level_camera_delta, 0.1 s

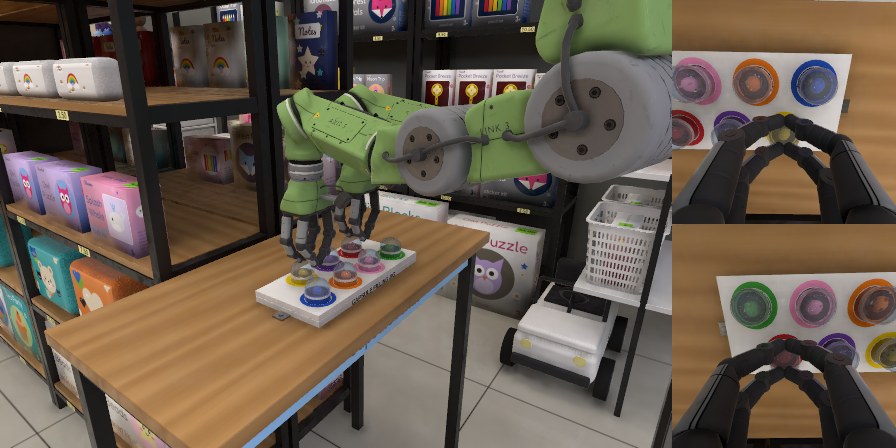R 41 330 890, 0 100 0, -61 0 -79, 0, tips 18 -5 146, 18 8 146, -18 6 146, -18 -7 146. L -55 329 762, 0 100 1, -62 0 -79, 0, tips 19 7 146, 18 -6 146, -18 -6 146, -18 6 146. Base. Camera 403, -1 33 94, 100 2 0

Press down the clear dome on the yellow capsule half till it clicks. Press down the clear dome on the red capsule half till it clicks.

R503512499500500499500t500502498i500496498m500497499r500503498 L500512498499500500500t500498499i500504498m500503498r500496499 B500500500
